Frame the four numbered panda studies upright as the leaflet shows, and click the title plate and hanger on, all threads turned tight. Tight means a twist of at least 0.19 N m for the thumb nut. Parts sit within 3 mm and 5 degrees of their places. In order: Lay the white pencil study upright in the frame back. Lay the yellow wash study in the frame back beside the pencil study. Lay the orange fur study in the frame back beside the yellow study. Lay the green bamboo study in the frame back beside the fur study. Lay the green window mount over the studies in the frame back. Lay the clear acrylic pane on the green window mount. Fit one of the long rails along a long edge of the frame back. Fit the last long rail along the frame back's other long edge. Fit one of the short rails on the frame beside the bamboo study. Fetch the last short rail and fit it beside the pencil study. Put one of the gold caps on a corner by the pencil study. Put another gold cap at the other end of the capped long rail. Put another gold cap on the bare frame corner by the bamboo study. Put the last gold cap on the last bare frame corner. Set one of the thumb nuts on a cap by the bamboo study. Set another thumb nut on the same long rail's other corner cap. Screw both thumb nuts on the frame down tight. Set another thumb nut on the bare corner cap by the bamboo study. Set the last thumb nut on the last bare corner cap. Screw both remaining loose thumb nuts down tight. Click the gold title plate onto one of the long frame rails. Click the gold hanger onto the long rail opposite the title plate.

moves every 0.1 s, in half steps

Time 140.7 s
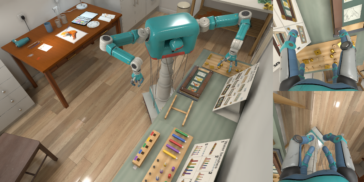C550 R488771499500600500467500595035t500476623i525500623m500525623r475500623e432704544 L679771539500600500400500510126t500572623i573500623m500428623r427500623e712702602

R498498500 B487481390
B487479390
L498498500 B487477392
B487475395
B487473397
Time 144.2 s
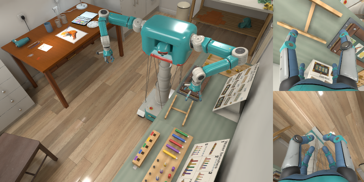C550 R426771567500600500543500590035t500476623i525500623m500525623r475500623e418705638 L591771463500600500435500576126t500572623i573500623m500428623r427500623e659702485

B556500502
B559500501
B562500500
B565500500
B568500500
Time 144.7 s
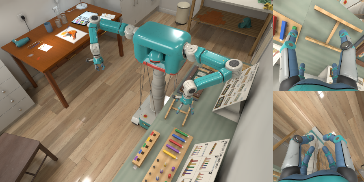C550 R408771541500600500544500590035t500476623i525500623m500525623r475500623e401705613 L571771434500600500436500577126t500572623i573500623m500428623r427500623e639702455

B569500499
B571500499
B573500499
B572500499
B573500498
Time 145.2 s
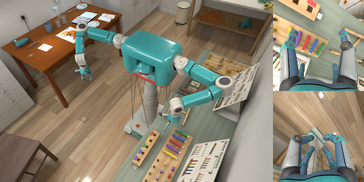C550 R385772511500600500547500588035t500476623i525500623m500525623r475500623e380705583 L545771400500600500438500579126t500572623i573500623m500428623r427500623e614702420

B573500498
B573500498
B572500498
B570500499
B568500499
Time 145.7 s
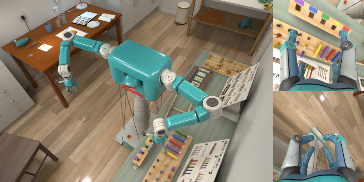C550 R362772482500600500549500587035t500476623i525500623m500525623r475500623e359705554 L519771367500600500440500580126t500572623i573500623m500428623r427500623e588702385

B566500499
B564500499
B561500499
B558500500
B555500501
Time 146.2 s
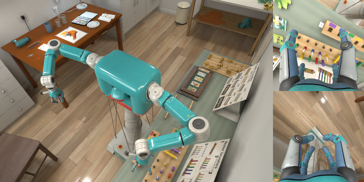C550 R341771458500600500551500586035t500476623i525500623m500525623r475500623e340705530 L495771339500600500442500582126t500572623i573500623m500428623r427500623e565702355

B550500501
B547500501
B543500501
B537500502
B532500503
